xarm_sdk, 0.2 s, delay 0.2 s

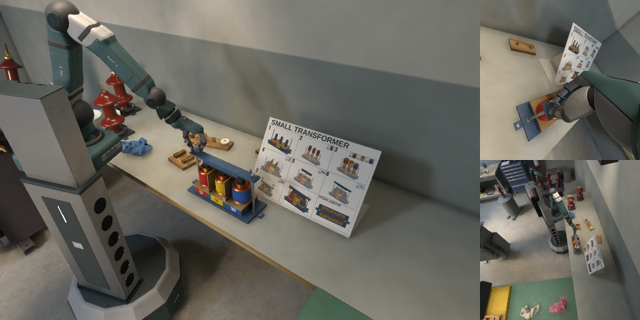R 156 -422 184, 0 0 -100, 18 -98 0, 10, tips 16 34 125, 22 58 125, 4 59 125. Base. Camera -732 -925 814, 77 28 -57, 32 -95 -4
arm.set_servo_cartesian([156.5, -421.9, 184.4, 179.7, -0.2, 10.5])
arm.set_gripper_position(89)
arm.move_thumb(16.3, 33.6, 124.7)
arm.move_index(21.7, 58.5, 125.3)
arm.move_middle(4.1, 58.9, 125.4)
base.move(0.0, 0.0, 0.0)

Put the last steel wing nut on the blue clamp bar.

arm.set_servo_cartesian([160.0, -424.6, 188.6, 179.8, -0.2, 11.0])
arm.set_gripper_position(399)
arm.move_thumb(15.6, 17.3, 124.6)
arm.move_index(21.7, 78.0, 125.2)
arm.move_middle(4.1, 76.1, 125.2)
base.move(-0.1, 0.0, 0.0)
